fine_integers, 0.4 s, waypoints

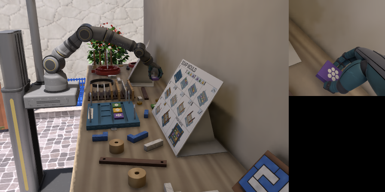R 649 -7 88, -2 18 -98, 99 13 1, 37, tips 13 14 105, 17 64 105, 3 64 105. Base. Camera 330 -1545 490, 16 94 -32, 99 -16 0
64914,-747,8814,-19773,-22661,-1832,3684,1276,1424,10457,1729,6355,10524,320,6382,10547,0,0,0

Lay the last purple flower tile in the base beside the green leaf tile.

56645,-8629,9656,-20069,-22347,-1834,2188,1376,2761,10259,1725,5453,10373,331,5793,10412,5,6,0
